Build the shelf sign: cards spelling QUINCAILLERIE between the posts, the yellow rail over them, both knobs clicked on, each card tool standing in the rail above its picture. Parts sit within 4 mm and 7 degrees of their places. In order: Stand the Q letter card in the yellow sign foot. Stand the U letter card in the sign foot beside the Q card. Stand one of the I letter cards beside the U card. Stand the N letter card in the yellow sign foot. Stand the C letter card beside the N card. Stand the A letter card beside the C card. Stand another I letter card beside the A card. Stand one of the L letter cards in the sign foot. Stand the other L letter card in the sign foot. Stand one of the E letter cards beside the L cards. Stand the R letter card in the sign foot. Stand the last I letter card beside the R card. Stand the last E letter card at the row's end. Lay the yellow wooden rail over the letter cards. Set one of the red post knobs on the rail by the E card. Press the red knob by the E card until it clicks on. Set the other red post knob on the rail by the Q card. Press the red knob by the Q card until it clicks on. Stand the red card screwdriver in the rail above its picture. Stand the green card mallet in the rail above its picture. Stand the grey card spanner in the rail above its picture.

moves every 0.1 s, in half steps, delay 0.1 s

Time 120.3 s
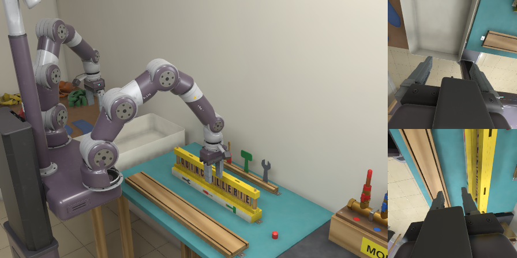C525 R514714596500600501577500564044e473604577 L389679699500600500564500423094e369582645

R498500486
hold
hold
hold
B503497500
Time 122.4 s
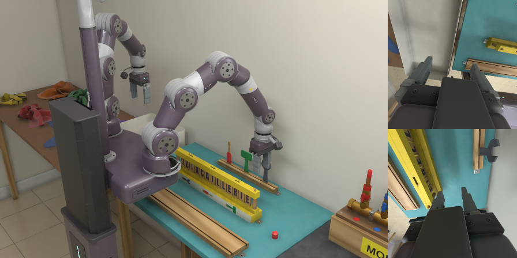C525 R562715616499600500577501564044e521604596 L437679720500600500564500423094e417582666

B514500500
hold
hold
hold
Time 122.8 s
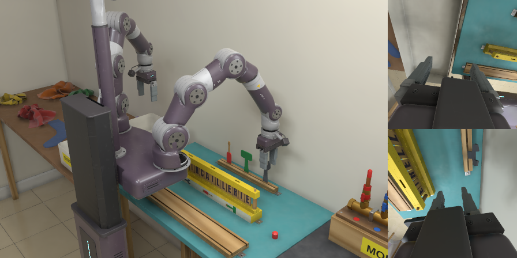C525 R567714620499600500577501564044e526603601 L443679725500600500564500423094e422582671

hold
hold
hold
hold
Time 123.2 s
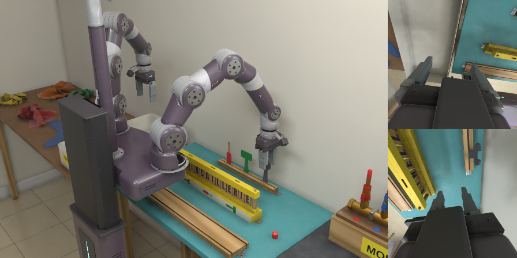C525 R567714620499600500577501564044e527604601 L442679724500600500564500423094e423582671

hold
hold
hold
R499508478
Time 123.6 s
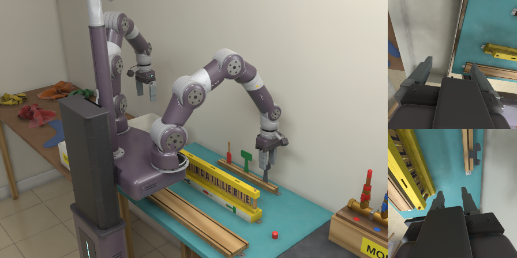C525 R567714620499600500577500564044e527604601 L442679724500600500564500423094e423582671

R499516452
R498526422
R498532402
R499536393
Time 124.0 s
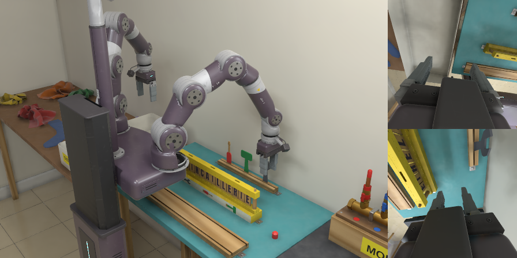C525 R567718611499600500577501564044e528604596 L442679725500600500564500423094e423582671

R499538393
R499540393
R499540395
R498546396
